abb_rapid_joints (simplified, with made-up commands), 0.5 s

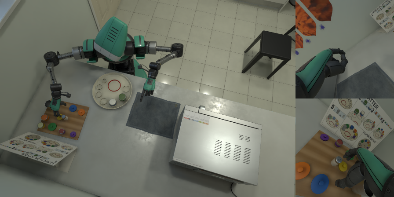R joints 137 81 -95 104 71 -80 47, 597 -434 100, 1 1 -100, 91 -42 0, 75, tips 15 2 124, 23 92 125, 6 91 126, -10 40 66, -21 39 60. L joints 139 77 -82 121 82 -56 31, 589 212 237, 43 -17 -88, -82 33 -47, 0, tips 33 -78 95, 29 -110 121, 5 -40 64, -10 -38 59, -22 -38 54. Torso joints 54. Base. Camera 1110 189 1522, -36 3 -93, 9 100 0
T_ROB_R: MoveAbsJ [137.2,81.5,-94.7,104.4,70.8,-80.3,47.4], v10, fine, tool0;
T_ROB_R: g_MoveTo 74.6;
T_ROB_R: Set_thumb [15.4,1.9,124.5];
T_ROB_R: Set_index [23.5,91.7,125.5];
T_ROB_R: Set_middle [5.9,91.3,125.5];
T_ROB_R: Set_ring [-9.6,40.1,65.9];
T_ROB_R: Set_little [-21.1,38.7,59.8];
T_ROB_L: MoveAbsJ [139.1,77.3,-81.9,121.1,82.5,-55.8,30.6], v10, fine, tool0;
T_ROB_L: g_MoveTo 0.0;
T_ROB_L: Set_thumb [32.9,-78.2,94.8];
T_ROB_L: Set_index [28.9,-110.0,121.3];
T_ROB_L: Set_middle [5.3,-39.7,63.5];
T_ROB_L: Set_ring [-9.7,-37.6,58.6];
T_ROB_L: Set_little [-22.3,-37.6,54.2];
Set_torso [53.6];
Set_base [0.0,0.0,0.0];

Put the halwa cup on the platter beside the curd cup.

T_ROB_R: MoveAbsJ [138.1,77.8,-97.8,90.4,63.4,-85.2,57.8], v200, fine, tool0;
T_ROB_R: g_MoveTo 74.7;
T_ROB_R: Set_thumb [15.4,2.1,124.5];
T_ROB_R: Set_index [23.9,92.0,125.5];
T_ROB_R: Set_middle [5.9,91.5,125.5];
T_ROB_R: Set_little [-21.3,39.2,59.4];
T_ROB_L: Set_thumb [33.0,-78.4,95.4];
T_ROB_L: Set_index [29.0,-110.4,121.0];
T_ROB_L: Set_middle [5.3,-39.8,63.5];
T_ROB_L: Set_ring [-9.7,-37.7,58.6];
T_ROB_L: Set_little [-22.2,-37.6,54.2];
Set_base [0.0,-0.1,0.0];
